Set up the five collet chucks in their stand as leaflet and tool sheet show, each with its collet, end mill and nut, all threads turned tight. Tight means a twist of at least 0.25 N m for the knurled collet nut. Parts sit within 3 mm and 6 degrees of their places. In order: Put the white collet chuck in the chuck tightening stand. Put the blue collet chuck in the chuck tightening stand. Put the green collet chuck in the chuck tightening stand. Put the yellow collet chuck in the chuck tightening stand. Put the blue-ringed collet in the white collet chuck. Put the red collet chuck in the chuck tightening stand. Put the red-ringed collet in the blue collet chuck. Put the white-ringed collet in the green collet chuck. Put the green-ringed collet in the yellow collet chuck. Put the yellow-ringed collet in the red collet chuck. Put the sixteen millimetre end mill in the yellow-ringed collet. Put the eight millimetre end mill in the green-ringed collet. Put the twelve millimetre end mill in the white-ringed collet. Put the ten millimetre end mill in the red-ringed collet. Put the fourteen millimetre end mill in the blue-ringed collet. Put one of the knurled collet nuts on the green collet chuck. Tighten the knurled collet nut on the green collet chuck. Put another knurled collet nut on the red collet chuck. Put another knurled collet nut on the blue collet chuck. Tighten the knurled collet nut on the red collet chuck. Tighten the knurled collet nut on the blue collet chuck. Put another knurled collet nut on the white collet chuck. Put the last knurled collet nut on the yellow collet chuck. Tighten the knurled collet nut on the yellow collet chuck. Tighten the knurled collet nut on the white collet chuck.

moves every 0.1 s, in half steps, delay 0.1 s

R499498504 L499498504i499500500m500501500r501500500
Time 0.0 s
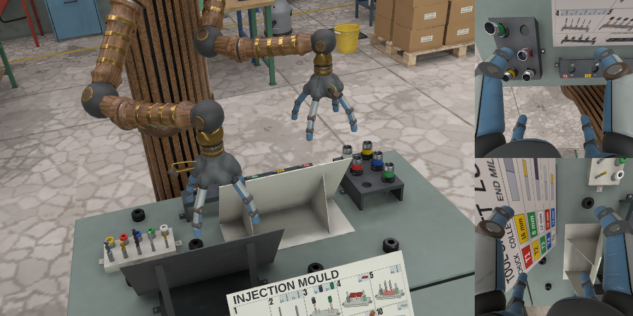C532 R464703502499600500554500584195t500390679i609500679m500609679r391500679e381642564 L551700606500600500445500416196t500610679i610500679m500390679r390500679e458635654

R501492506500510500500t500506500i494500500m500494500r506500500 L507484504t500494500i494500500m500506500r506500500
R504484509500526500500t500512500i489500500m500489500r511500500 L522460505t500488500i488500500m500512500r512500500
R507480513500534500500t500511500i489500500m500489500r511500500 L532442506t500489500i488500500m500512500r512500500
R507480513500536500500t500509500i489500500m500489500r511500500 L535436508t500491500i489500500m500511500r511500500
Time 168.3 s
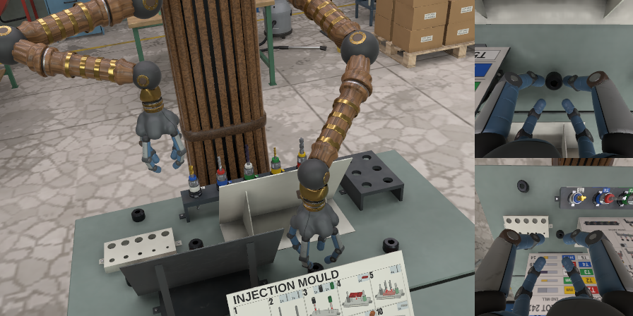C532 R421694553500600500585500448058t500461679i539500679m500539679r461500679e322598576 L528750498500600500553500585058t500539679i539500679m500461679r461500678e573627577

hold
hold
L502518501t500499500
L504538499
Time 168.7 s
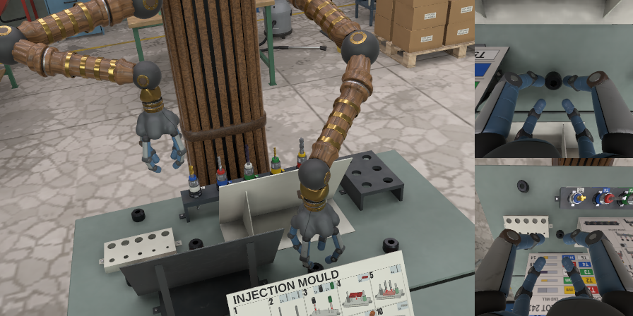C532 R421693553500600500585500448058t500461679i539500679m500539679r461500679e322598576 L528750498500600500553500585058t500539679i539500679m500461679r461500678e573627577

L502550501
L500552502t500497500i498500500m500502500r502500500e461538499
L500544502t500495500i496500500m500504500r504500500e462532497
L500532502t500495500m500504500
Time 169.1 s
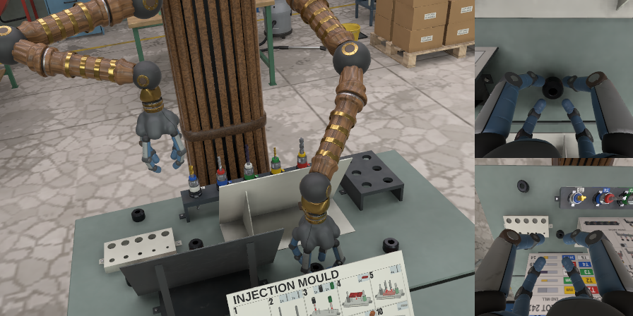C532 R421694553500600500585500448058t500461679i539500679m500539679r461500679e322598576 L528762497500600501553499585055t500536679i538500679m500462679r462500678e567634577

L503516503t500495500i496500500m500505500r504500500
L501506504i496500500m500505500r504500500
Li496500500r504500500
Lt500495498i494500498m500506498r505500498
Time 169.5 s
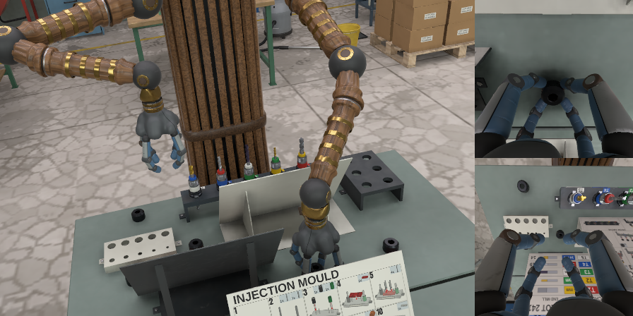C532 R421693553500600500585500448058t500461679i539500679m500539679r461500679e322598576 L528765497500600500553500585045t500531679i534500679m500467679r467500679e564637577

Lt500486493i482500491m500518491r517500492
L503498503t500481490i474500486m500526486r524500487
L501492504t500484492i478500489m501522488r519500490
L501480504t500486493i480501490m501521489r517500491
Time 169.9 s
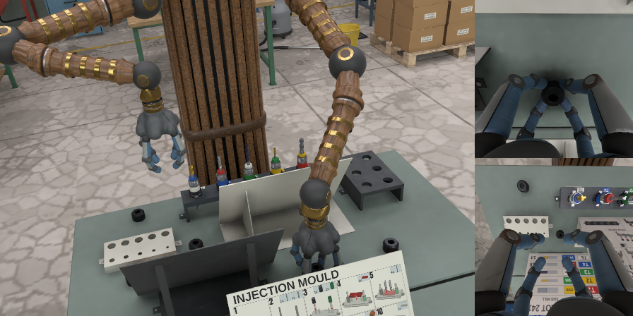C532 R421694553500600500585500448058t500461679i539500679m500539679r461500679e322598576 L528765497500600500553500585041t500529678i531500678m499469678r471500677e564637577

L501450504i481501491m502520490
L501422504e533452494
L502400501e537438491
L500392502t500485493i480501490m501521490e536436495
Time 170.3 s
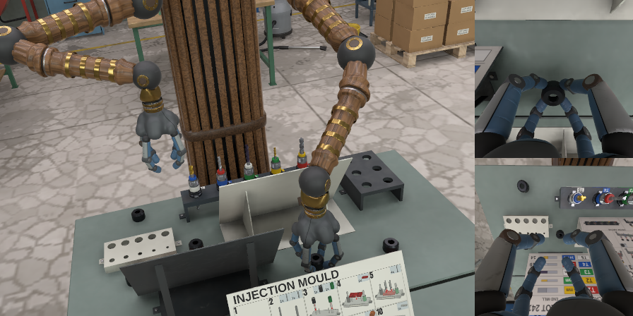C532 R421694553500600500585500448058t500461679i539500679m500539679r461500679e322598576 L528753497501600500553500585041t500530678i532500678m499469678r471500677e570631577

L500390502e532436496
L500390502e529440499
L500390502e524440498
L500390502e517438496
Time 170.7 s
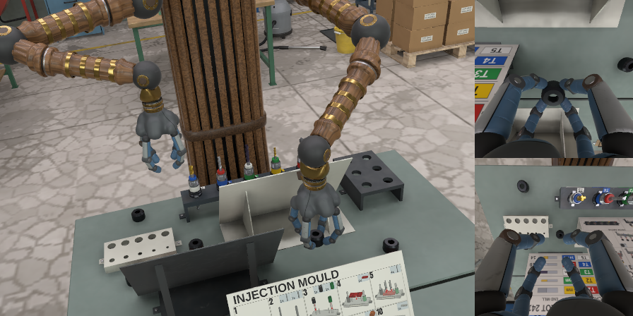C532 R421694553500600500585500448058t500461679i539500679m500539679r461500679e322598576 L528730497500600499553500585041t500530678i532500678m499469678r471500677e580616577

L500390502e516438500
L499390504e515444501
L497394511e516442504
L493400522500498502500e516444504
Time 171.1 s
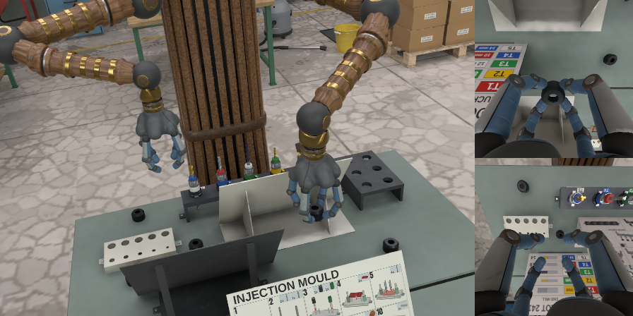C532 R421694553500600500585500448058t500461679i539500679m500539679r461500679e322598576 L528707498501600499553500585041t500530678i532500678m499469678r471500677e585601577

L479422548500492502500t500486493m502520490r516500492e521450511
L464452579502488500500e522468515
L457478593502486500500e517480512
L456494597502484501500e513486509
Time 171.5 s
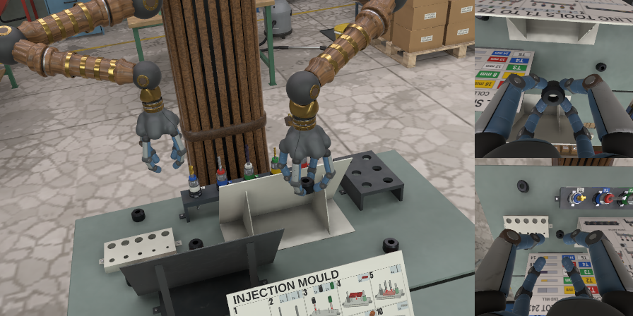C532 R421693553500600500585500448058t500461679i539500679m500539679r461500679e322598576 L522693510501600499547501588041t500530678i532500678m500469678r471500677e591590581

L456500597500484502500e510492508
L456502597500484502500e508496506
L457502599502484501500e505498505
L457502599502486501500e502502501
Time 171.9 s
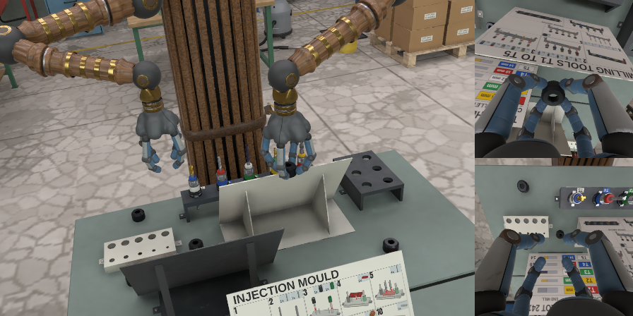C532 R421694553500600500585500448058t500461679i539500679m500539679r461500679e322598576 L512693531500600499536501593041t500530678i532500678m500469678r471500677e595586584

L457500599502486500500e500502498
L455500600502484500500e490504492
L455504600502484501500e490512492
L456502597502486501500e485512489
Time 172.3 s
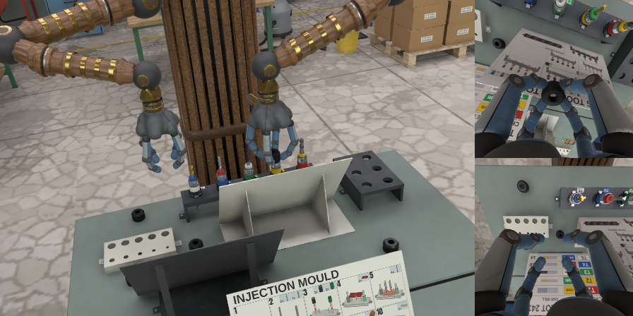C532 R421694553500600500585500448058t500461679i539500679m500539679r461500679e322598576 L503694552501600499524501597041t500530678i532500678m500469678r471500677e595585583

L458500595500486502500e480510486
L456502597500484502500e475520483
L457502599502484501500e475524482
L457504599502484500500e467528475
